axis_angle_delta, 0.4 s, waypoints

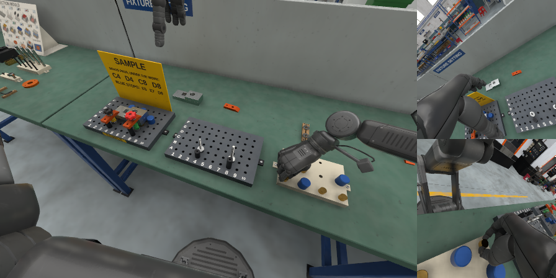R 373 -182 36, 0 0 -100, -50 87 0, 6, tips 15 32 124, 16 61 126, 7 44 64, -10 41 57, -21 40 52. L 429 166 429, 0 0 -100, -100 0 0, 96, tips 15 12 123, 21 -106 124, 4 -106 125, -13 -107 122, -28 -104 102. Base. Head 12 50. Camera 74 15 545, 62 13 -77, 20 -98 0

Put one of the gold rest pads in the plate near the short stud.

right position: 0.9 2.4 6.0; rotation: 0.78 -0.44 0.45 0.2; gripper: 0.0; thumb: 0.3 1.7 -0.5; index: 0.2 -1.7 -0.6; middle: 0.0 0.1 -0.2; ring: 0.0 0.0 0.0; little: 0.0 0.0 0.0
left position: 0.0 0.0 0.0; rotation: -0.44 -0.90 -0.02 0.2
base: 0.0 0.0 0.0
head: -0.1 -0.1
